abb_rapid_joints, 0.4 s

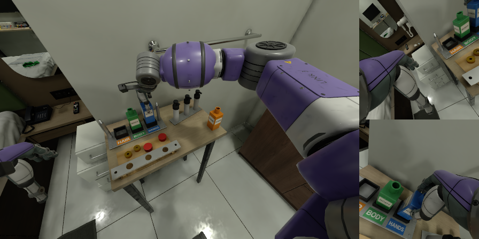R joints 125 37 -96 97 -123 68 -113, 625 -108 117, 0 0 -100, 100 1 0, 39, tips 15 18 124, 23 72 126, 7 72 125, -10 42 56. L joints 124 69 -90 140 55 -80 75, 448 197 141, 0 0 -100, -100 -1 0, 96, tips 15 12 123, 21 -106 124, 4 -106 125, -13 -107 122. Torso joints 325. Base. Head -29 45. Camera 185 -39 448, 62 -34 -70, -48 -88 0
T_ROB_R: MoveAbsJ [125.1,36.9,-95.8,96.8,-122.9,68.0,-112.6], vmax, fine, tool0;
T_ROB_R: g_MoveTo 39.1;
T_ROB_R: Set_thumb [15.4,17.6,124.1];
T_ROB_R: Set_index [23.5,71.7,125.6];
T_ROB_R: Set_middle [6.8,71.6,125.3];
T_ROB_R: Set_ring [-9.8,42.1,55.8];
T_ROB_L: MoveAbsJ [124.1,69.1,-89.6,140.2,55.4,-79.6,74.8], vmax, fine, tool0;
T_ROB_L: g_MoveTo 96.0;
T_ROB_L: Set_thumb [15.0,12.0,123.1];
T_ROB_L: Set_index [21.1,-105.7,124.2];
T_ROB_L: Set_middle [3.9,-106.2,125.3];
T_ROB_L: Set_ring [-12.6,-106.9,121.5];
Set_torso [325.3];
Set_base [0.0,0.0,0.0];
Set_head [-28.6,44.8];

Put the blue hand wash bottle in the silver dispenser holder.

T_ROB_R: MoveAbsJ [123.9,37.0,-96.3,96.6,-124.3,67.1,-112.0], vmax, fine, tool0;
T_ROB_R: g_MoveTo 24.4;
T_ROB_R: Set_thumb [16.4,33.4,121.3];
T_ROB_R: Set_index [22.7,64.1,124.3];
T_ROB_R: Set_middle [6.5,63.7,123.1];
T_ROB_R: Set_ring [-9.7,41.7,56.5];
Set_base [0.0,-0.2,0.0];
